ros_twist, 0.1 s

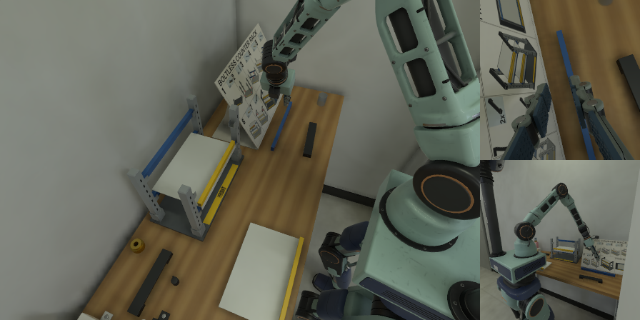R 485 -340 937, 7 -49 -87, -99 -15 0, 28. Base. Camera 216 395 1564, 33 -53 -79, -87 -50 -3

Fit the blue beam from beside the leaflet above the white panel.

twist: {linear: {x: -0.040, y: -0.058, z: -0.035}, angular: {x: 0.00, y: 0.00, z: 0.00}}
gripper: {position: 0.028}
cmd_vel: {linear: {x: 0.000, y: 0.000}, angular: {z: 0.00}}
